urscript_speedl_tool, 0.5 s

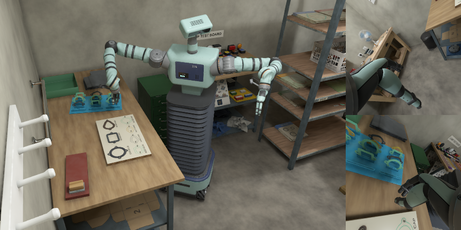R -379 1019 1717, -19 97 -15, 27 20 94, 12, tips 13 27 104, 18 51 105, 4 52 106. L 496 902 1455, 0 100 0, 28 0 96, 81, tips 13 10 103, 18 -89 104, 3 -89 105. Base. Camera 1126, 1 54 84, 100 -1 0

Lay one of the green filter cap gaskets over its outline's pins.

speedl(in_tool([0.091, 0.132, -0.025, -0.34, -0.19, -0.55]), a=5) # right
rq_move(217) # right
set_thumb([0.000, 0.000, 0.000]) # right
set_index([0.000, 0.000, 0.000]) # right
set_middle([0.000, 0.000, 0.000]) # right
speedl(in_tool([0.000, 0.000, 0.000, 0.00, 0.00, 0.00]), a=5) # left
rq_move(0) # left
set_thumb([0.000, 0.000, 0.000]) # left
set_index([0.000, 0.000, 0.000]) # left
set_middle([0.000, 0.000, 0.000]) # left
set_base([0.000, 0.000, 0.000])
